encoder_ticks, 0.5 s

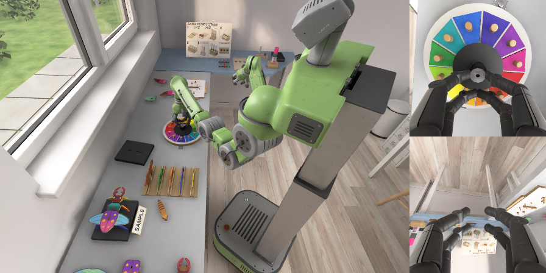R joints 28 -5 47 96 132 121 56, 527 -463 147, 51 -40 -76, 62 79 0, 25, tips 18 -21 146, 18 20 146, -18 20 146, -18 -20 147. L joints -20 25 49 35 127 139 21, 597 15 54, 1 0 -100, 58 82 1, 19, tips 19 17 145, 18 -18 146, -18 -5 141, -18 4 141. Torso joints 582. Base. Camera -72 652 840, 44 -56 -70, -78 -63 2
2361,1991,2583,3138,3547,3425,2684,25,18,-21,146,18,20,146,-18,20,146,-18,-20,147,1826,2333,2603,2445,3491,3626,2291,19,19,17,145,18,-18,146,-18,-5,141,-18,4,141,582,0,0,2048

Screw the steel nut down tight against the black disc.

2360,1990,2583,3138,3547,3425,2685,25,19,-21,146,18,21,147,-18,20,147,-18,-20,147,1811,2260,2756,2334,3528,3571,1583,4,18,-14,129,18,26,117,-18,23,122,-18,-24,122,582,0,0,2048
